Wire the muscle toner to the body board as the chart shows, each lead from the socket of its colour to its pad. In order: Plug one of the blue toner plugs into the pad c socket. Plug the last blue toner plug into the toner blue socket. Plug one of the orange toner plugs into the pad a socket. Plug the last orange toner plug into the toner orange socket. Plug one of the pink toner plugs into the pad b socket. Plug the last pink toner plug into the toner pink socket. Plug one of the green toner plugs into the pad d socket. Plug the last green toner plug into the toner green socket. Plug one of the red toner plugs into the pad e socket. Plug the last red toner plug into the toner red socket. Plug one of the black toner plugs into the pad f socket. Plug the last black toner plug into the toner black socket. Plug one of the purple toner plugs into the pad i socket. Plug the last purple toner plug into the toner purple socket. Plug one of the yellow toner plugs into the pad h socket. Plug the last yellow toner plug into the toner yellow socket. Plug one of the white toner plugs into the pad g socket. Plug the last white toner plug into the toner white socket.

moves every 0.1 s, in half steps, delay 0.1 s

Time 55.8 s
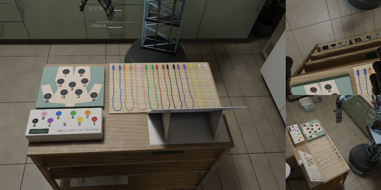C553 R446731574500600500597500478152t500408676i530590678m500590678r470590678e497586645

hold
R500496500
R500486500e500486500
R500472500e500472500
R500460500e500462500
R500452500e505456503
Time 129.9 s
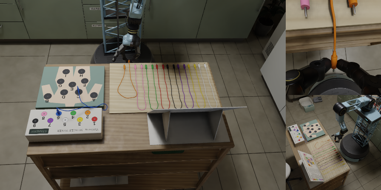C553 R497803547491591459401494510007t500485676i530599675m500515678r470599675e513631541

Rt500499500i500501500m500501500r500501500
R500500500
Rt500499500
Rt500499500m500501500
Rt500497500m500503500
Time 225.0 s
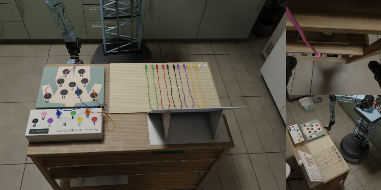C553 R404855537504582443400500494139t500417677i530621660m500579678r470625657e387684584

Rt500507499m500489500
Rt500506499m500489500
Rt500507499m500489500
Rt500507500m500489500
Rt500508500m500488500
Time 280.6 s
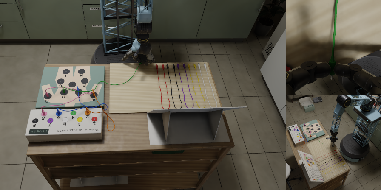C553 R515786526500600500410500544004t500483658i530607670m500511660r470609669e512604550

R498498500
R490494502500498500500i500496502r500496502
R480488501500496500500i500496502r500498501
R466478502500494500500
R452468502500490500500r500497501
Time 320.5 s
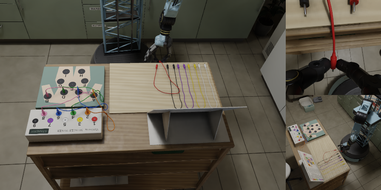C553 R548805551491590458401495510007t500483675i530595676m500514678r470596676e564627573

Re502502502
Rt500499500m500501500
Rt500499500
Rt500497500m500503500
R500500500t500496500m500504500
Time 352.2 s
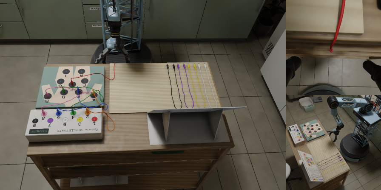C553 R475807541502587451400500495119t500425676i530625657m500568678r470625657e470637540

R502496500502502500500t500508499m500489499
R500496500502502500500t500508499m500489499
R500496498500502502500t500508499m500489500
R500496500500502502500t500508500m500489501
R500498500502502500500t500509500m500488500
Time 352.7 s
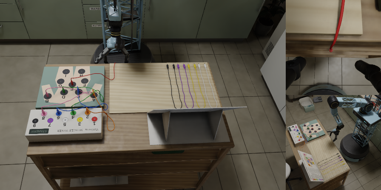C553 R475806541500588452400499497090t500436676i530625657m500550678r470625657e472635540

R500498498502504500500t500510500m500488500
R502496498t500510500m500488500
R502496500500502502500t500509500m500488500
R500496500t500510500m500488500
R500496500502502502500t500511500m500488500
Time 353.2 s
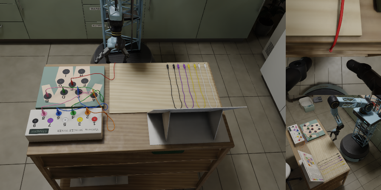C553 R475805541499588453400498500060t500449676i530625657m500533678r470625657e473634540

R500496500t500512500m500489500
R500496498500502500500t500512500m500495500
R500498498500502500500t500512500m500496500
R500498500502502502500t500512500
R502496500502502502500t500512500
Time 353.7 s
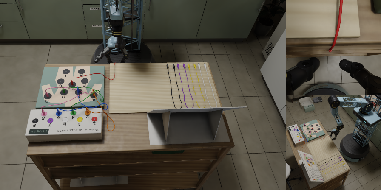C553 R475804541497589454400498502033t500465676i530625657m500522678r470625657e475632541

Rt500502499m500496499
R500496500500502500500t500507498i500496504m500487496r500496504
R500496498500504500500t500502500i500500499m500501500r500500501
R502496498502504502500t500504501i500501499
Rt500503501i500502498m500507502r500501499
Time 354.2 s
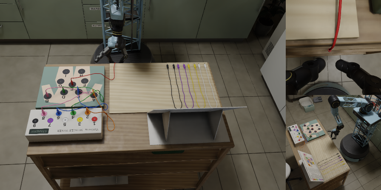C553 R475803540496589455400497504018t500474675i530622659m500515677r470624658e476630541

R500496500t500501500m500499500
R500496500500502500500t500506497i500495505m500489496r500498501
R500496498t500502500i500500501m500501500r500503497
R502496500502502502500
R500496500502504502500i500502498r500503497
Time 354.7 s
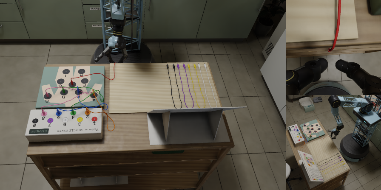C553 R475802540494589455400497506014t500478675i530623659m500515676r470620661e478629541

Rr500505496
R500498498
R502496498502502500500
R502496500502502502500
R500496500500502502500
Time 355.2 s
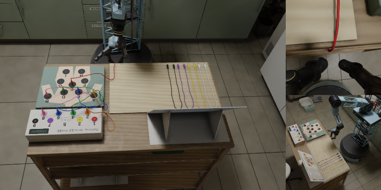C553 R476802540493590457400496508019t500477676i530624657m500520678r470623659e478627542

R500496498500502500500
R500496498502502500500
hold
R502498500500502502500
hold
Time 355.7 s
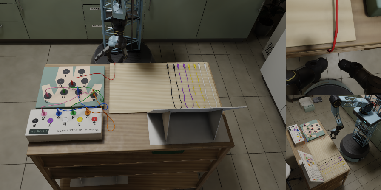C553 R476801540492590458401495509019t500477676i530624657m500520678r470623658e480626542

hold
hold
R498508502
R501520506
R501534508e502540486
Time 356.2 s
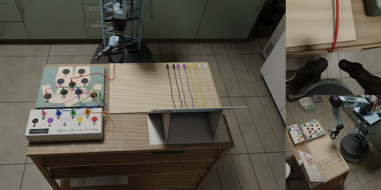C553 R476801540491590458401495510019t500477676i530624657m500520678r470623658e481627542

R500546510498500498500e499558482
R500560512494498499500
R500572510490496500500
R499576508484496499500
R501578506479496497500
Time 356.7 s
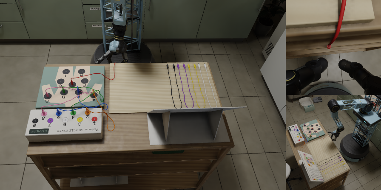C553 R476818542492588453400496509019t500477676i530624657m500520678r470623658e479651536

R501578504477496496500e486634490
R500576502475496496500
R502568502477496498500
R500556502482496499500
R500540502486496498500
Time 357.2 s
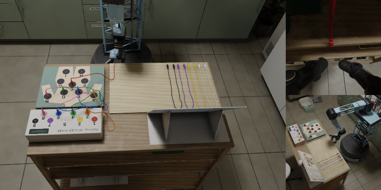C553 R476836543496578438400499506019t500477676i530624657m500520678r470623658e476678535

R500526502489498498500
hold
R500502500498500500500
hold
hold
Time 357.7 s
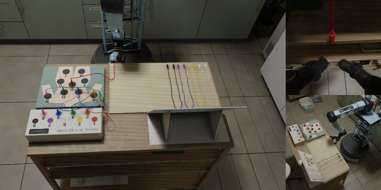C553 R476842543497573432400500504019t500477676i530624657m500520678r470623658e475689536

R499496496
R499488492498498500500
R500480488496494499500e506484497
R499472484494494499500
R499466482492494499500
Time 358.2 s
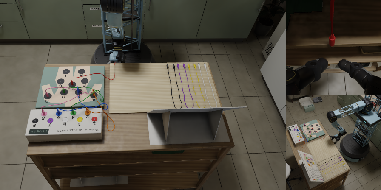C553 R476839541500572430400501501019t500477676i530624657m500520678r470623658e476686535

R499466482491492497500
R499466482491492497500
R497470482492494499500
R500478488494496499500
R501484492496496499500
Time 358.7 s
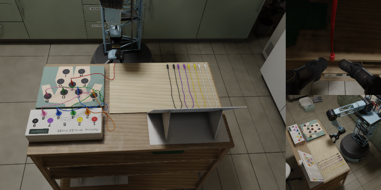C553 R476830536504566425400501495019t500477676i530624657m500520678r470623658e474681535

R499492496
hold
hold
R501504494
R502508488e508500499
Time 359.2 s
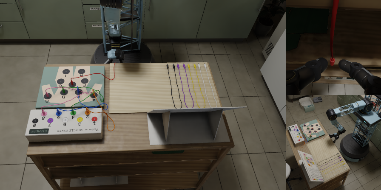C553 R476828535506565425400502494019t500477676i530624657m500520678r470623658e474680535

R503512483e510500498
R503512479e508500499
R501510484
R501508492
hold
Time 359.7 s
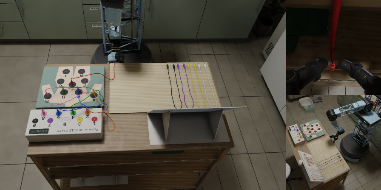C553 R476831531506565425400502494019t500477676i530624657m500520678r470623658e476681535

R500500498502502500500
Rt500502500m500499500r500501499
R500500500t500505500m500496500
hold
Rt500505500m500496500
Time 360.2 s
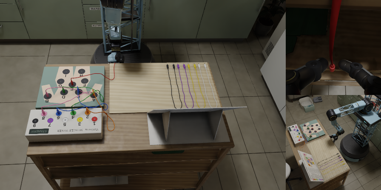C553 R476832530505566425400502495015t500480676i530624657m500518678r470623659e475681535

Rt500505500m500496500r500502498
Rt500505500m500496500
Rt500505500m500496500
Rt500505500m500496500
Rt500505500m500496500
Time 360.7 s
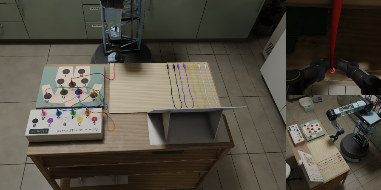C553 R476832530505566425400502495003t500486676i530624657m500513678r470622660e475681535

Rt500504500m500496500
Rm500496500
Rt500503499i500499501m500496499r500502498
Rt500504499i500495504m500495498r500499500
Ri500493506m500495498r500498502
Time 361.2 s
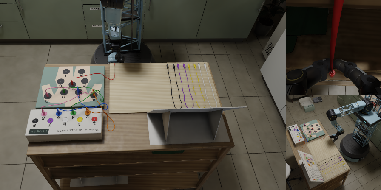C553 R476832530505566425400502495000t500490676i530624657m500510678r470622660e475681535

Ri500492506r500498502
Ri500492506r500499500
Rt500504498i500493505m500495498r500499500
Rr500499501
Rr500497502
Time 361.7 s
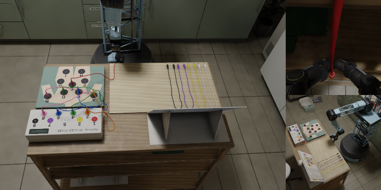C553 R476832530505566425400502495000t500490676i530613666m500510678r470616664e475681535

Rt500499499i500502499m500499499r500499501
Rt500491500i500508494m500506500r500504496
Rt500487500i500512491m500511500r500510492
Rt500488500i500510492
Rt500493500
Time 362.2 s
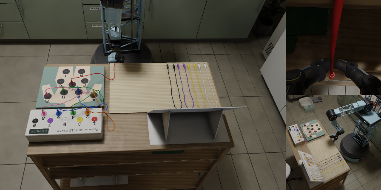C553 R476832530505566425400502495010t500482676i530621660m500516678r470622659e475681535

hold
Rt500499500
hold
hold
R499496508504498499500
R499494516508498499500
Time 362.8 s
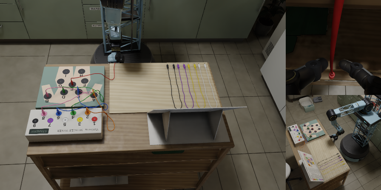C553 R476831531506567426400502494020t500478676i530625657m500521678r470625657e475680535

R497494521510500498500
R499496520512500498500
R500502512
R500504500504500499500
R501504496
